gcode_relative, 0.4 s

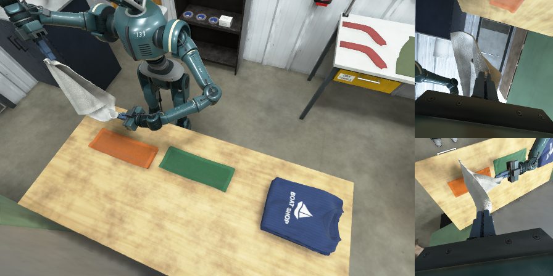R 438 -145 1384, 25 36 -90, 5 92 39, 3. L 471 66 1121, 2 -98 -20, 100 2 1, 3. Base. Camera 835 686 1936, -43 -19 -88, -35 93 -3

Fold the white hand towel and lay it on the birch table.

T1 G91 G1 X11.4 Y-33.9 Z-47.6 A4.8 B8.2 C-10.4 S1.8
T2 G91 G1 X2.8 Y25.2 Z41.7 A12.5 B-1.8 C-1.5 S0.0
